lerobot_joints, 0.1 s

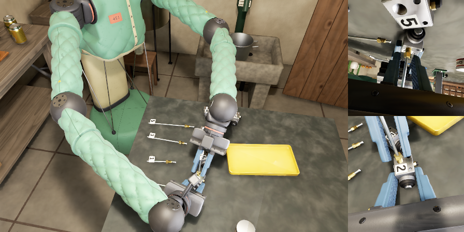R joints 79 36 -69 38 129 -103 84, 988 -407 26, -21 81 -54, 97 24 0, 32. L joints 85 -5 -81 51 99 -49 -27, 976 -379 59, 20 -72 -67, 96 26 0, 20. Torso joints 506. Camera 1232 -762 786, -47 50 -73, 72 69 0
{"right_j1.pos": 79.4, "right_j2.pos": 36.5, "right_j3.pos": -68.8, "right_j4.pos": 38.3, "right_j5.pos": 129.3, "right_j6.pos": -102.9, "right_j7.pos": 83.6, "right_grip.pos": 29, "left_j1.pos": 85.4, "left_j2.pos": -4.9, "left_j3.pos": -80.9, "left_j4.pos": 50.7, "left_j5.pos": 99.3, "left_j6.pos": -49.3, "left_j7.pos": -26.6, "left_grip.pos": 18, "t1.pos": 506.2}

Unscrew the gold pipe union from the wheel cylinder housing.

{"right_j1.pos": 79.3, "right_j2.pos": 36.5, "right_j3.pos": -68.8, "right_j4.pos": 38.5, "right_j5.pos": 129.2, "right_j6.pos": -102.6, "right_j7.pos": 83.6, "right_grip.pos": 1, "left_j1.pos": 84.2, "left_j2.pos": -8.0, "left_j3.pos": -76.0, "left_j4.pos": 42.2, "left_j5.pos": 106.7, "left_j6.pos": -57.9, "left_j7.pos": -45.5, "left_grip.pos": 18, "t1.pos": 506.7}
